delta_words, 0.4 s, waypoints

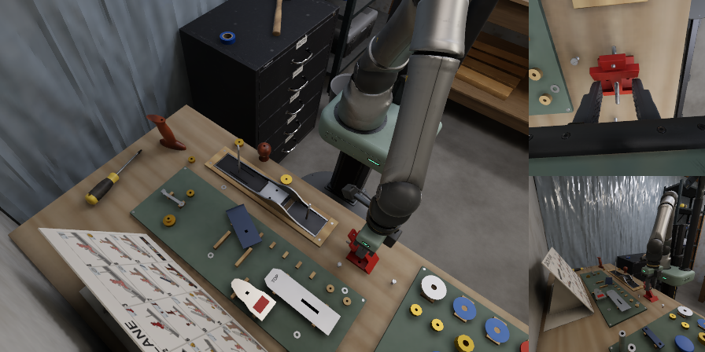R 258 756 333, 0 100 0, 63 0 78, 36. Base. Camera 1639, 2 82 57, 100 -3 0

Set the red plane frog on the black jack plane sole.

R left 1 down 31 away 2 B500500500
